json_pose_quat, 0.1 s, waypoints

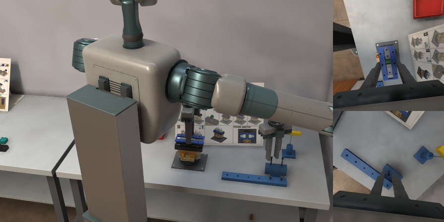R 507 -325 942, 0 0 -100, 80 -60 0, 28. L 383 10 990, 0 0 -100, 92 40 0, 55. Base. Camera -837 -801 2019, 68 52 -52, 59 -81 -4
{"right": {"position": [0.507, -0.325, 0.942], "rotation": [0.001, 0.893, 0.450, 0.001], "gripper": 0.028}, "left": {"position": [0.383, 0.010, 0.990], "rotation": [0.001, 0.550, 0.835, -0.001], "gripper": 0.055}, "base": [0.000, 0.000, 0.000]}

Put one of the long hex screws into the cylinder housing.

{"right": {"rotation": [0.000, 0.894, 0.448, 0.000]}, "left": {"position": [0.383, 0.011, 0.988], "rotation": [-0.007, 0.550, 0.835, -0.012], "gripper": 0.045}, "base": [0.000, 0.000, -0.001]}
